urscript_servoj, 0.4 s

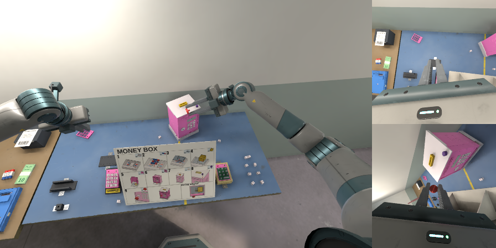R joints 42 35 -46 92 -96 55 73, 684 -86 278, 27 76 -59, -56 -37 -74, 26. L joints 57 61 -65 126 -131 88 73, 583 352 324, 43 11 -89, 23 -97 -1, 13. Torso joints 916. Base. Camera 132 -7 856, 63 -7 -78, -10 -99 0
servoj([0.7307, 0.6150, -0.8038, 1.5989, -1.6743, 0.9637, 1.2824]) # right
rq_move(202) # right
servoj([0.9889, 1.0646, -1.1279, 2.1949, -2.2855, 1.5352, 1.2737]) # left
rq_move(230) # left
set_torso([0.916])
set_base([0.000, 0.000, 0.0000])

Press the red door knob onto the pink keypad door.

servoj([0.5496, 0.6019, -0.7081, 1.5724, -1.6228, 0.8002, 1.7900]) # right
rq_move(220) # right
servoj([1.0687, 0.8099, -1.1849, 2.0568, -2.2730, 1.5218, 1.0911]) # left
rq_move(236) # left
